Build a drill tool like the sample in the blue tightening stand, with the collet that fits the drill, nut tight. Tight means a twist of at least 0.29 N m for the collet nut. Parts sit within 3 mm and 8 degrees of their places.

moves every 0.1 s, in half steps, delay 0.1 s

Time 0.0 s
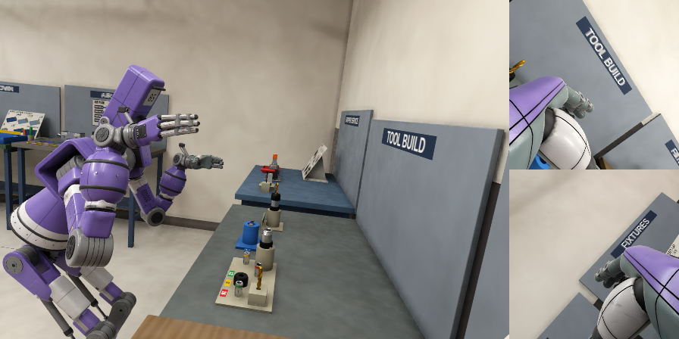C510 R458512469592490537533472410096t515488623i521606624m504606625r487607622e404595448 L453559606524494403404510476096t515512623i521394624m504394625r487393622e390633629

hold
L500476500
L500438500
L500412500
L500404500e574432562
L500402500e572424557
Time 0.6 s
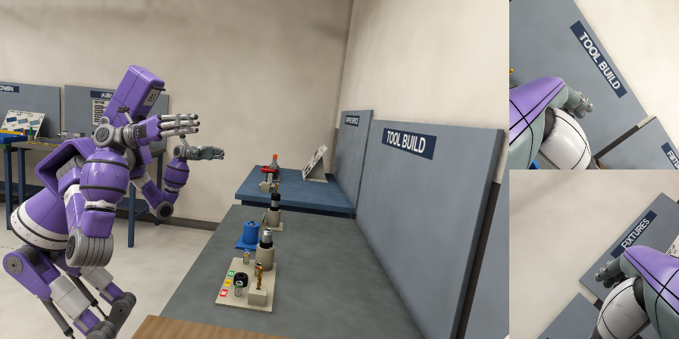C510 R458512470592490537533472410096t515488623i521606624m504606625r487607622e404595448 L453546606524494403404510476096t515512623i521394624m504394625r487393622e397627637

L500402500e566416557
L499428502e542436541
L499468502
L500492500
hold
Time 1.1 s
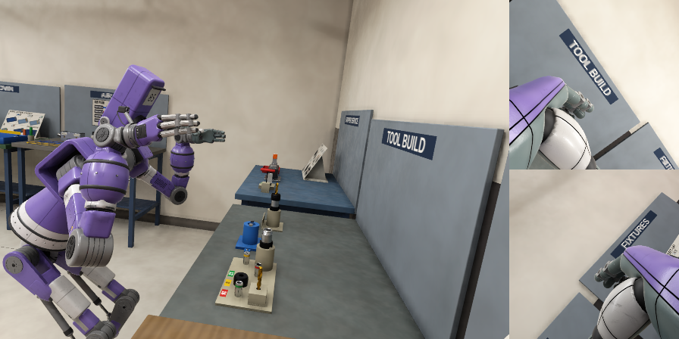C510 R458512469592490537533472410096t515488623i521606624m504606625r487607622e404595448 L453529607524494403404510476096t515512623i521394624m504394625r487393622e410610648

hold
B501499498
B503495494
B507489488
B510483482
B514478476
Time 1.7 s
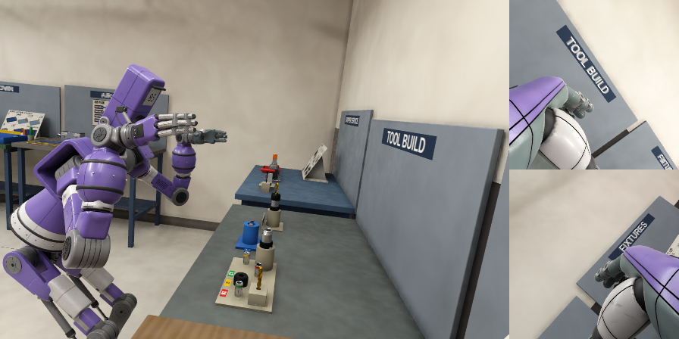C510 R458512465593490535531472409096t515488623i521606624m504606625r487607622e404595445 L456529602522494403403510478096t515512623i521394624m504394625r487393622e413611645

B516474470
B518470466
B520466462
B522464460
B523462457
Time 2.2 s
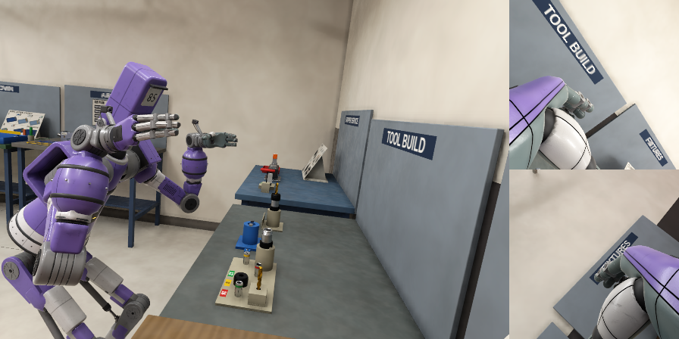C510 R455512436597490524520472406096t515488623i521606624m504606625r487607622e399595425 L469529572510494401401510489096t515512623i521394624m504394625r487393622e430611623

B524461456
B523461456
B523461456
B522462458
B521465461
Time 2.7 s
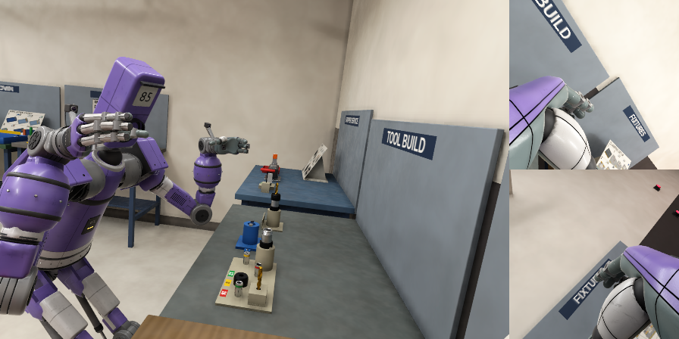C510 R445512399599490508505472404096t515488623i521606624m504606625r487607622e388595397 L480529532494494400401510505096t515512623i521394624m504394625r487393622e450611588

B519468465
B517472468
B515477473
B512482479
B508487486
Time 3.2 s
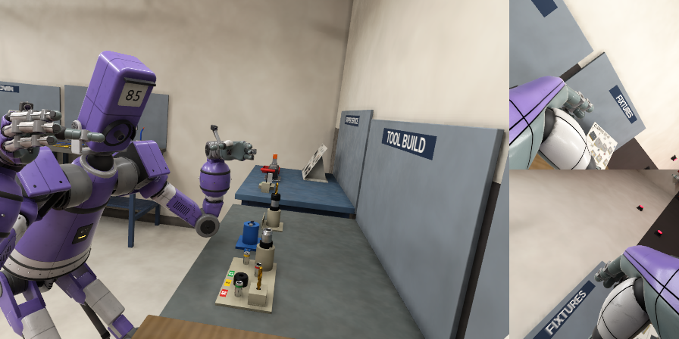C510 R434512373599490496494473404096t515488623i521606624m504606625r487607622e377595377 L485529501483494402402510517096t515512623i521394624m504394625r487393622e462611558

B504492491
hold
hold
hold
hold
